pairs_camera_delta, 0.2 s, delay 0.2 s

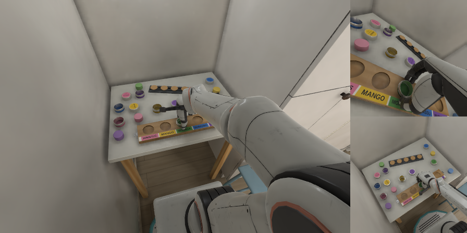R 37 20 761, 0 67 74, -8 -74 67, 57, tips 21 27 177, 34 106 178, 9 106 178, -14 57 90, -31 56 81. Camera 622, 0 -67 -74

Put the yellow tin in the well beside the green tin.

position x=+0 y=-3 z=-3 rotation rx=+0.1 ry=+0.0 rz=+0.0 grip=+4 thumb thumb_x=+0 thumb_y=-3 thumb_z=+0 index index_x=+0 index_y=+3 index_z=+0 middle middle_x=+0 middle_y=+3 middle_z=+0 ring ring_x=+0 ring_y=+0 ring_z=+4 little little_x=+1 little_y=+0 little_z=+2
